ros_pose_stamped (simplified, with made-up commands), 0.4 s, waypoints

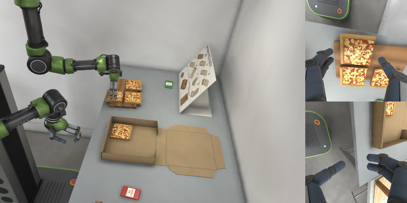R 268 -61 916, 46 0 -89, 89 1 46, 45, tips 0 -32 130, 12 31 131, -12 31 131. L 386 373 896, 1 0 -100, -7 100 0, 109, tips 0 64 146, 12 -62 147, -12 -63 147. Base. Camera 599 -809 1828, 1 77 -64, 99 6 9
right_pose: {position: {x: 0.2680, y: -0.0608, z: 0.9160}, orientation: {x: 0.683, y: 0.691, z: 0.168, w: 0.167}}
right_gripper: {position: 0.0454}
right_thumb: {thumb_x: 0.0000, thumb_y: -0.0319, thumb_z: 0.1296}
right_index: {index_x: 0.0115, index_y: 0.0306, index_z: 0.1309}
right_middle: {middle_x: -0.0115, middle_y: 0.0306, middle_z: 0.1308}
left_pose: {position: {x: 0.3864, y: 0.3730, z: 0.8963}, orientation: {x: -0.036, y: 0.999, z: 0.000, w: 0.003}}
left_gripper: {position: 0.1093}
left_thumb: {thumb_x: 0.0000, thumb_y: 0.0639, thumb_z: 0.1458}
left_index: {index_x: 0.0115, index_y: -0.0622, index_z: 0.1470}
left_middle: {middle_x: -0.0115, middle_y: -0.0630, middle_z: 0.1473}
base: {forward: 0.0000, left: 0.0000, turn_left: 0.000}

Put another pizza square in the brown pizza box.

right_pose: {position: {x: 0.2681, y: -0.0609, z: 0.9160}, orientation: {x: 0.683, y: 0.691, z: 0.168, w: 0.167}}
right_gripper: {position: 0.0457}
right_thumb: {thumb_x: 0.0000, thumb_y: -0.0321, thumb_z: 0.1296}
right_index: {index_x: 0.0115, index_y: 0.0308, index_z: 0.1309}
right_middle: {middle_x: -0.0115, middle_y: 0.0308, middle_z: 0.1309}
left_pose: {position: {x: 0.3870, y: 0.3730, z: 0.8563}, orientation: {x: -0.035, y: 0.999, z: 0.000, w: 0.003}}
left_gripper: {position: 0.1095}
left_thumb: {thumb_x: 0.0000, thumb_y: 0.0638, thumb_z: 0.1458}
left_index: {index_x: 0.0115, index_y: -0.0625, index_z: 0.1470}
left_middle: {middle_x: -0.0115, middle_y: -0.0632, middle_z: 0.1473}
